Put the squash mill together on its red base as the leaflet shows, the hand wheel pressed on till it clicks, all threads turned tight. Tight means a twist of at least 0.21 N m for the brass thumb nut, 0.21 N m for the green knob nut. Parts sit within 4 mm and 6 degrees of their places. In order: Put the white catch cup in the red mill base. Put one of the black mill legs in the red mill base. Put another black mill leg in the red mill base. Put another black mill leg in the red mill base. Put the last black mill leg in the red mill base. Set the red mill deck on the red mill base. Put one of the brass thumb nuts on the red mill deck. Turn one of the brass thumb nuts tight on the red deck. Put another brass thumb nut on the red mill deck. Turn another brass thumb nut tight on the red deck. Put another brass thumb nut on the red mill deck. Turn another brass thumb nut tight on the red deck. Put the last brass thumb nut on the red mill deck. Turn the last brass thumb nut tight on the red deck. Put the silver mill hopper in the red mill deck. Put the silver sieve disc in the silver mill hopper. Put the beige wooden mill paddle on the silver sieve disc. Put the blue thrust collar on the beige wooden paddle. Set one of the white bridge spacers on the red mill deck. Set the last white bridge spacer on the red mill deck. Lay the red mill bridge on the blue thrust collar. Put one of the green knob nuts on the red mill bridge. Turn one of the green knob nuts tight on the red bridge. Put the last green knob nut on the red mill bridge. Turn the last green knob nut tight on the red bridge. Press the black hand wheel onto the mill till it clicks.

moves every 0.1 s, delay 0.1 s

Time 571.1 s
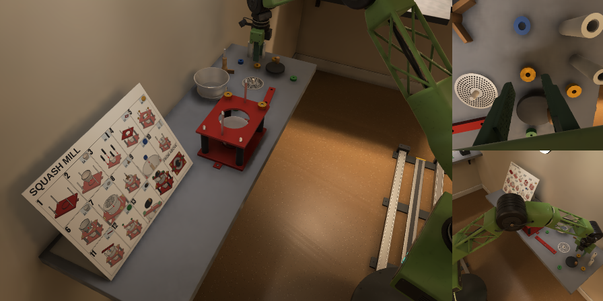C546 R536700581500600500534500594040e595586496

R500522500
R500518500
R500511500
R500505500
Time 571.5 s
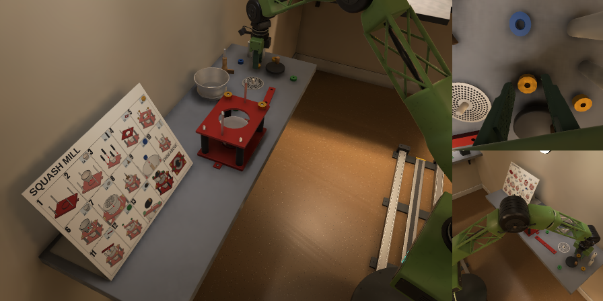C546 R536708581500600500533500594040e594589498

R500502500
R500500500500500500460
R500500500
hold
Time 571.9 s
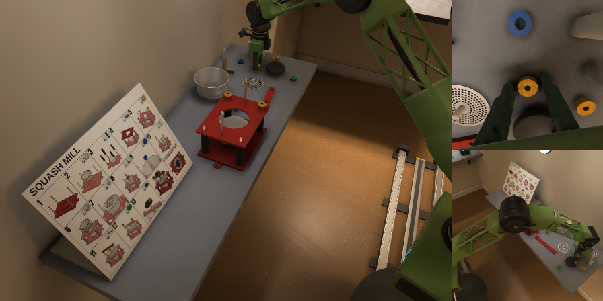C546 R536709581500600500533500594035e594589498

hold
hold
hold
hold
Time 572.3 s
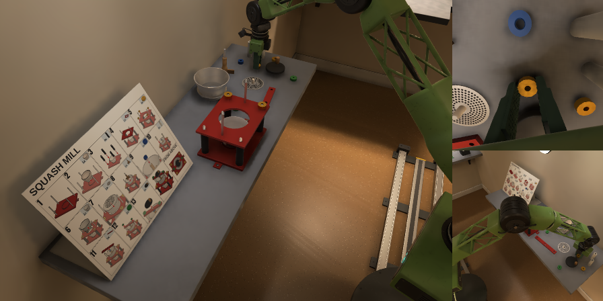C546 R536709581500600500533500594025e594589498

hold
R500490499
R499478496500498500500
R494469485500490500500
R489468473500482500500
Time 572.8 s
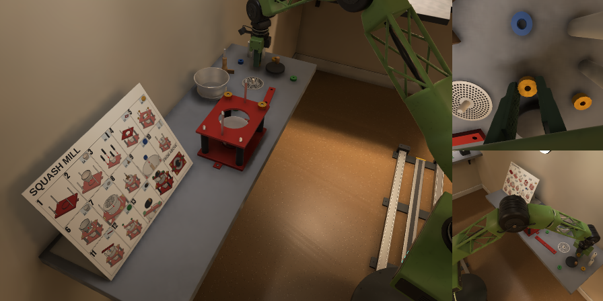C546 R535703580500600500530500595025e595584495

R486469463500476500500
R484471458500473500500
R483473455499471500500
R483474454499470500500
